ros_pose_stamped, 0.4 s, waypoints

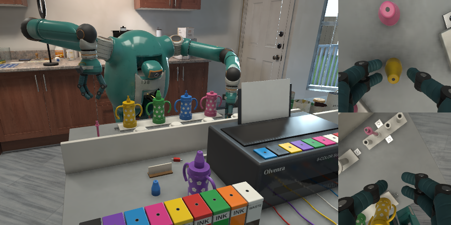R 363 -397 227, 0 0 -100, -72 -70 0, 20, tips 0 -19 145, 12 18 146, -12 17 146. L 513 246 34, 0 0 -100, 71 -70 1, 36, tips 0 27 145, 12 -26 146, -12 -26 147. Base. Camera 1288 -659 491, -78 53 -35, 56 83 0
right_pose: {position: {x: 0.3632, y: -0.3971, z: 0.2271}, orientation: {x: 0.922, y: -0.388, z: -0.001, w: 0.000}}
right_gripper: {position: 0.0196}
right_thumb: {thumb_x: 0.0000, thumb_y: -0.0189, thumb_z: 0.1451}
right_index: {index_x: 0.0115, index_y: 0.0181, index_z: 0.1463}
right_middle: {middle_x: -0.0115, middle_y: 0.0174, middle_z: 0.1464}
left_pose: {position: {x: 0.5133, y: 0.2459, z: 0.0343}, orientation: {x: 0.922, y: 0.387, z: 0.001, w: 0.002}}
left_gripper: {position: 0.0359}
left_thumb: {thumb_x: 0.0000, thumb_y: 0.0270, thumb_z: 0.1455}
left_index: {index_x: 0.0115, index_y: -0.0262, index_z: 0.1462}
left_middle: {middle_x: -0.0115, middle_y: -0.0258, middle_z: 0.1470}
base: {forward: 0.0000, left: 0.0000, turn_left: 0.000}

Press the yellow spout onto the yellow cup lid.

right_pose: {position: {x: 0.3630, y: -0.3971, z: 0.2271}, orientation: {x: 0.921, y: -0.388, z: -0.001, w: 0.000}}
right_gripper: {position: 0.0197}
right_thumb: {thumb_x: 0.0000, thumb_y: -0.0190, thumb_z: 0.1451}
right_index: {index_x: 0.0115, index_y: 0.0182, index_z: 0.1463}
right_middle: {middle_x: -0.0115, middle_y: 0.0177, middle_z: 0.1465}
left_pose: {position: {x: 0.5132, y: 0.2457, z: 0.0342}, orientation: {x: 0.922, y: 0.387, z: 0.002, w: 0.003}}
left_gripper: {position: 0.0258}
left_thumb: {thumb_x: 0.0000, thumb_y: 0.0220, thumb_z: 0.1455}
left_index: {index_x: 0.0115, index_y: -0.0222, index_z: 0.1462}
left_middle: {middle_x: -0.0115, middle_y: -0.0198, middle_z: 0.1460}
base: {forward: 0.0000, left: 0.0001, turn_left: 0.000}
